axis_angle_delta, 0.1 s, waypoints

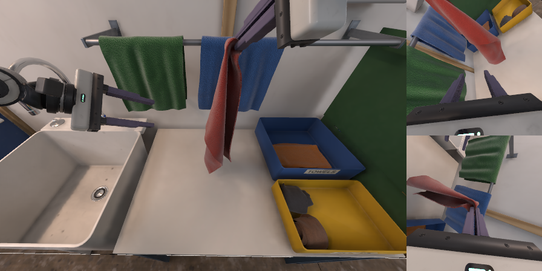R 492 -81 1297, 79 24 -57, 55 16 82, 4. L 488 164 1115, 45 -71 -55, -79 -3 -62, 60. Base. Head 0 45. Camera 151 0 1358, 71 0 -71, 0 -100 0

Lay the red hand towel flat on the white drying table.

right position: -0.4 -0.1 0.0; rotation: 0.00 -0.01 1.00 7.7; gripper: 0.0
left position: -0.3 -0.3 -0.1; rotation: -0.57 0.77 -0.27 3.9
base: 0.0 0.0 0.0
head: 0.1 0.0
